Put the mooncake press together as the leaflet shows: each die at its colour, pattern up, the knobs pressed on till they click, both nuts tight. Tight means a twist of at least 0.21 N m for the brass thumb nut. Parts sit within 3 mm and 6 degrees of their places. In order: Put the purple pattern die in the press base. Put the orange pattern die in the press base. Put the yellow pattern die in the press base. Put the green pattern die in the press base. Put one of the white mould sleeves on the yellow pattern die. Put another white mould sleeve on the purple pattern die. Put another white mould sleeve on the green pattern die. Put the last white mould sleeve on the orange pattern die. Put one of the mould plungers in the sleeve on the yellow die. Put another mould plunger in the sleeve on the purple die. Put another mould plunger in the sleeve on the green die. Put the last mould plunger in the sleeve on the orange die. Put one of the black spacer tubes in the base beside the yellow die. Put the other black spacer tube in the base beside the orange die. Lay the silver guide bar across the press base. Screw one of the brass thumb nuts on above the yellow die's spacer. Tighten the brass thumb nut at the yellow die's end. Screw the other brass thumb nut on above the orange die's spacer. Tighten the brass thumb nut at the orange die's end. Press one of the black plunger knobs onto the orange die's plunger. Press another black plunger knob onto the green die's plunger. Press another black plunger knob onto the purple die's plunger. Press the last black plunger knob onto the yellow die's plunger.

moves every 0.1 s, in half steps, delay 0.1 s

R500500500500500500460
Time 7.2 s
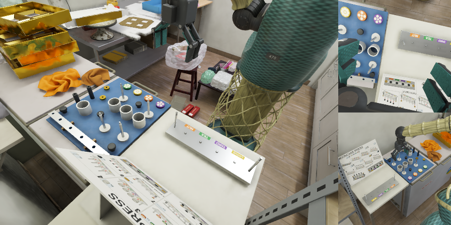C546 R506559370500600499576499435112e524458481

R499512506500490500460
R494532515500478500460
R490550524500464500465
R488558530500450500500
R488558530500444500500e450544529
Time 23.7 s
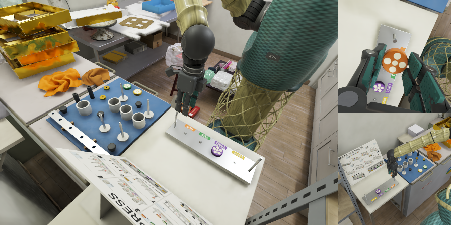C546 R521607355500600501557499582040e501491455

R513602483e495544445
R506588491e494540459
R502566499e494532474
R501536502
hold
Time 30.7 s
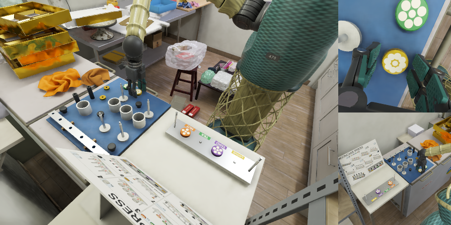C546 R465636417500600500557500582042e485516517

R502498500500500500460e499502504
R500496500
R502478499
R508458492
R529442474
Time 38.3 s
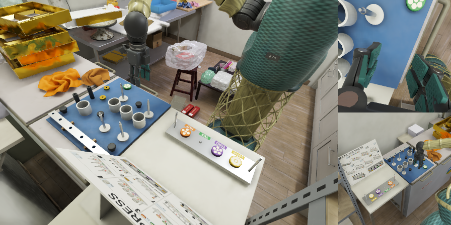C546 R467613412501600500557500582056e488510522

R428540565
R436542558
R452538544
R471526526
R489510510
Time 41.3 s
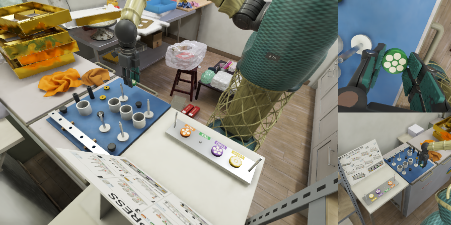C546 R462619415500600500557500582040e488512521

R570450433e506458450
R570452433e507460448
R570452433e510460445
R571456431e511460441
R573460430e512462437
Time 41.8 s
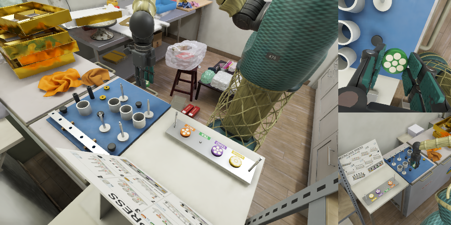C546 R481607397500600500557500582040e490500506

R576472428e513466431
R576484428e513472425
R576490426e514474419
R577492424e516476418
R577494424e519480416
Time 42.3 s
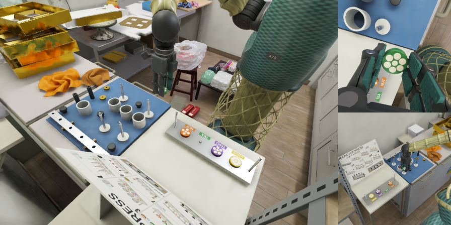C546 R502602378500600500557500582040e494492485

R577494424e523482417
R576496426e525484416
R576502426e525490416
R573518430e524498411
R568540434e522508411
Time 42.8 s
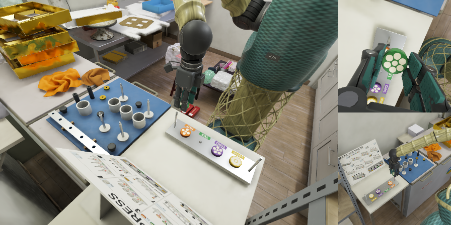C546 R522603358500600501557499582040e501488461

R563558439e520520410
R557572446e518528412
R551578451498500501500e517534416
R546578456e517536422
R530572472e511536441
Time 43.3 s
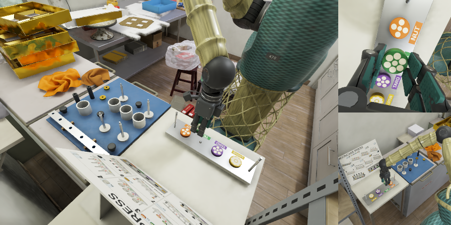C546 R537621343500600500557500582040e507496437

R512558486
R502534499
hold
hold
hold
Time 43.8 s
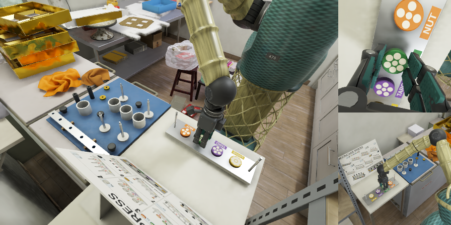C546 R539629342500600500557500582040e507499432

R499504498
R497510497
R498516500
R500518500
R502512500
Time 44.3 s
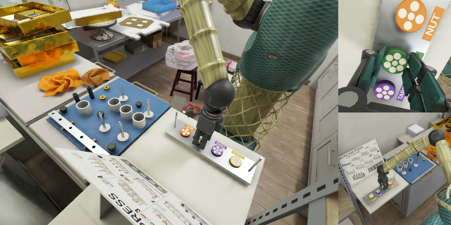C546 R538632341500600500557500582040e507501431

hold
hold
R502500500500500500516
hold
R500500500
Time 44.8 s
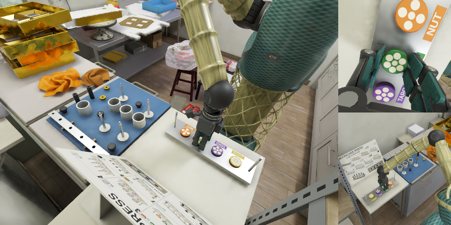C546 R539633341500600500557500582057e507501431

hold
R500490500
R500470500
R493446502e495480530
R477426509500496500500
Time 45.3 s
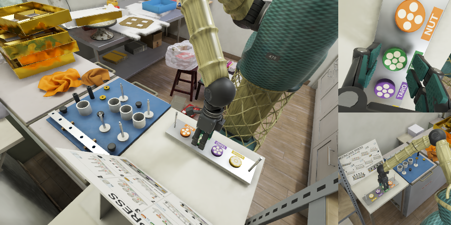C546 R538627341500600500557500582057e507498434

R457418516500492500500
R441420520500488500500
R433426522500484500500e472490571
R428432525502480499500
R419448529502476499500
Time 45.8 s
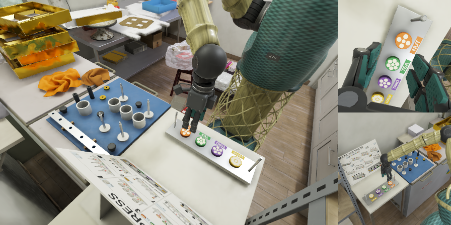C546 R523606347500600499546500589057e501493452

R412470532500470500500
R405490534500468500500e465528559
R403500535502466500500e464536555
R401504535500468500500e469536552
R403504535500468500500e473532549
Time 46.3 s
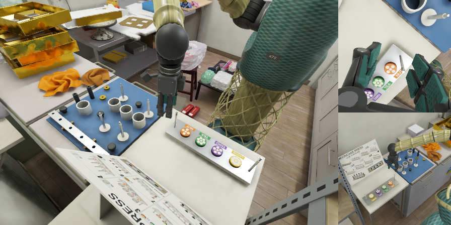C546 R497603356501600500518500598057e492500468

R404504536500472502500e477530544
R407508535500476502500e478530540
R423520528502482500500e483530527
R452534517500490500500e487526509
R480534505500496502500e492520500
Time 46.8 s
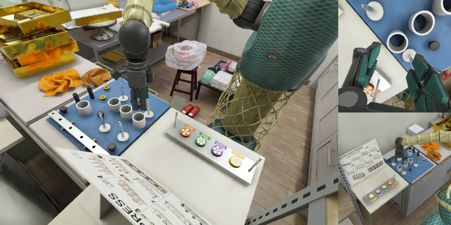C546 R475607364501600500499500600057e487509477

R496516501e497508497
R502502500
hold
hold
R500520500500500500514
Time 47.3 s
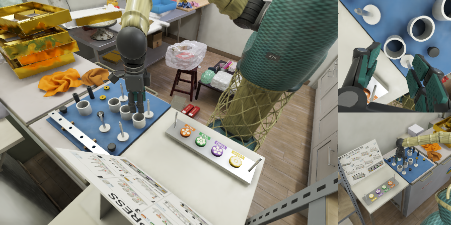C546 R474609365500600500498500600057e486510477

R500540500
R500558500
R500564498
R502564500e491530485
R502558500e491530487
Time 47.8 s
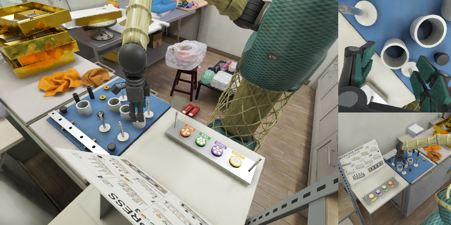C546 R474624365500600500498500600071e485515473

R502544500e494522490
R500528500e498512493
R502514500e499508498
hold
hold
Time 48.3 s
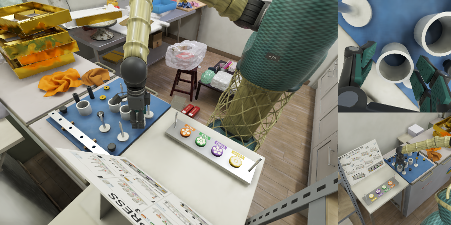C546 R474631365500600500498500600071e484519471

hold
R500498498500500500460
R500498498500500500460
R500498500500500500460
R502500500500500500460
R502502500500500500490
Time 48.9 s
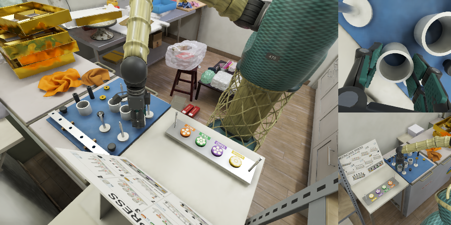C546 R474631365500600500498500600052e484519471

R502500499500500500490
R500488498500500500490
R500466498
R500438500
R502412500e509464523
R507400498e511462521
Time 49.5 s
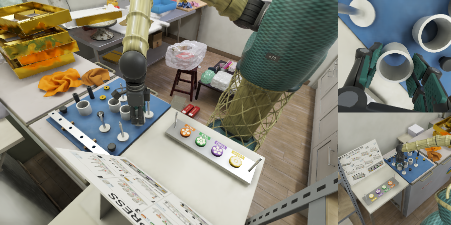C546 R474622365500600499498501600052e485513474

R516398494502502500500e515458514
R537416483502504500500
R568444467502508500500
R589468456500514500500e523466458
R596476452500516500500e522470454
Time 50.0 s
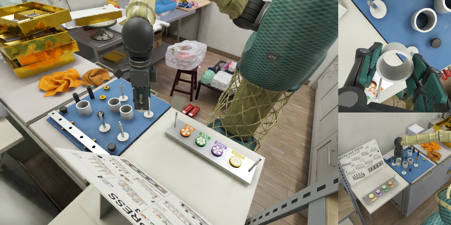C546 R484601360500600500503500600052e491502472

R598482454500518498500e525472451
R597488456500520498500e528472445
R596500456500520500500e529476443
R594514455500520500500e530480437
R596526456500522500500e531486434
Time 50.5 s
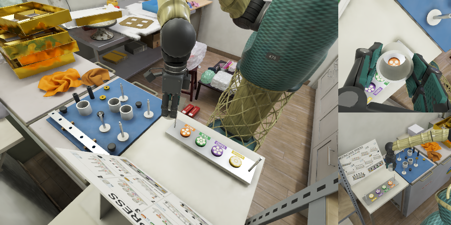C546 R510598348500600500521500598052e498495456

R593528457498522500500e533490432
R593526457498522500500e538490431
R593528457500522500500e541492428
R593528457500520500500e543494426
R594528455498520500500e545498427
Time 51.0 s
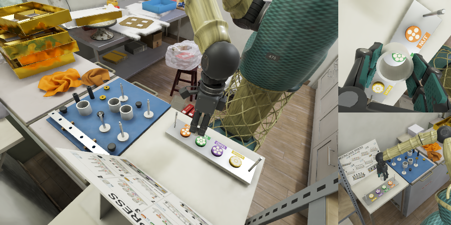C546 R536606336500600500541500591052e509493436

R593528457498518500500e549500428
R593528459500516500500e551502428
R591530459500516500500e553506429
R591536459498514500500e553510429
R570542466498510500500
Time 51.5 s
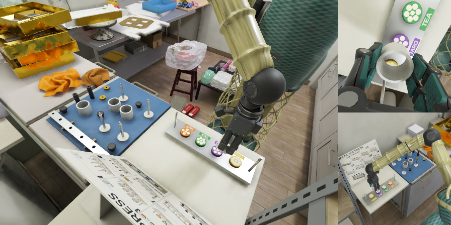C546 R561615324500600501555500584052e523494416

R540548481
R514540495
R500520500
hold
hold
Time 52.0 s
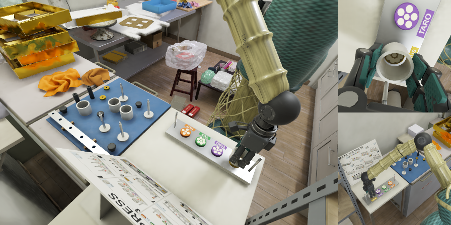C546 R568624321500600500557500582052e527497410

R502498500
hold
hold
R500500502
hold
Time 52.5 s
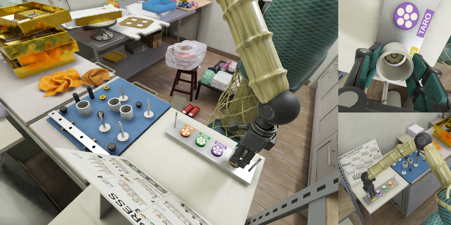C546 R568624321500600500557500582052e527497410

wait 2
R500502498
R500506498
R500510498
R500512498
R502510500
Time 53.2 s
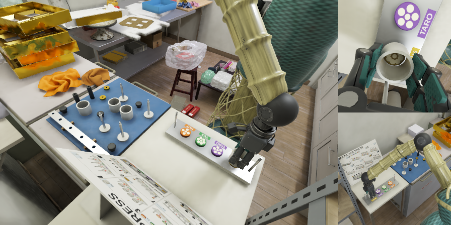C546 R568626321500600500557500582052e527498409

hold
R500498500
hold
hold
hold
R500510500
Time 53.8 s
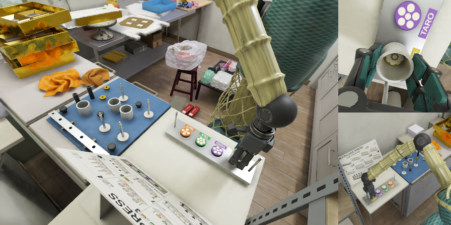C546 R568626321500600500557500582052e527498409

R500516500
R500512500
R500504500
Re496506501
hold
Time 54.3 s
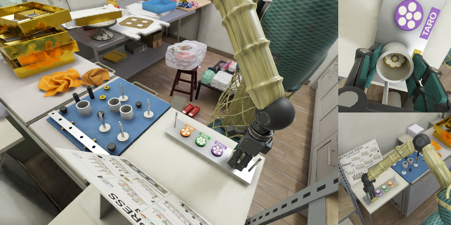C546 R568628321500600500557500582052e527500408

hold
R500502500500500500514
hold
hold
hold
